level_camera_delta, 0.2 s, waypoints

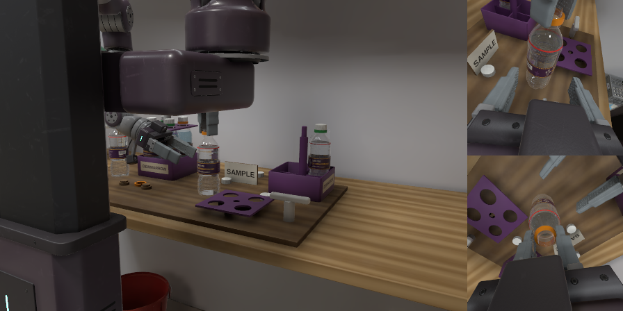R -66 127 963, 0 100 5, -52 -4 85, 33. L -134 197 981, 85 41 -32, -35 -1 -94, 80. Base. Camera 315, 0 20 98, 100 0 0

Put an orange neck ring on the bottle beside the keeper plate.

R500502500500500500497 L500500500 B500500500
